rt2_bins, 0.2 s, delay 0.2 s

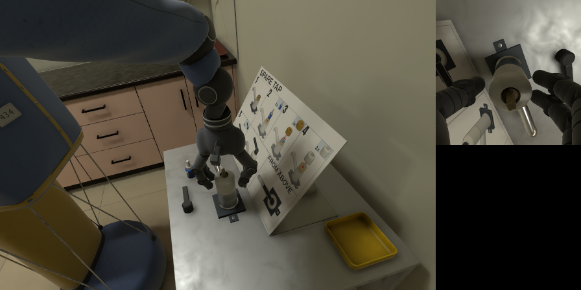R 729 -172 106, -1 0 -100, -98 19 1, 64, tips 0 -44 176, 15 42 178, -15 42 178. Base. Camera 768 -581 561, -8 77 -63, 99 1 -12

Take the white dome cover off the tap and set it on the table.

0 128 128 128 128 128 128 158 128 132 128 128 124 128 128 122 127 128 128 128
